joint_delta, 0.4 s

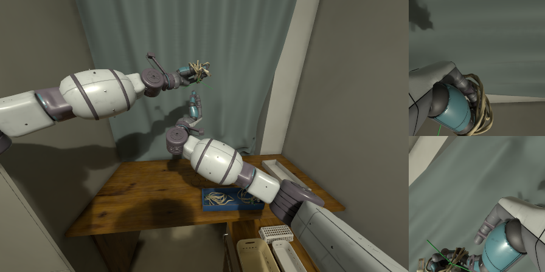R joints 85 12 -65 92 136 77 68, 850 43 691, 47 -5 88, 84 -29 -47, 11, tips 21 36 153, 23 80 155, 8 54 93. L joints 122 40 -90 86 135 -7 84, 877 2 811, 9 -93 35, -95 3 32, 0, tips 20 -55 150, 32 -64 154, 6 -63 152. Torso joints 520. Base. Head 0 23. Camera 178 0 770, 92 0 -39, 0 -100 0

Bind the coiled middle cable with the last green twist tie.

R529489472470494505604499t500500500i500500500m501500500 L499500500500500500500500t505480491i497517492m500505497 B500500500
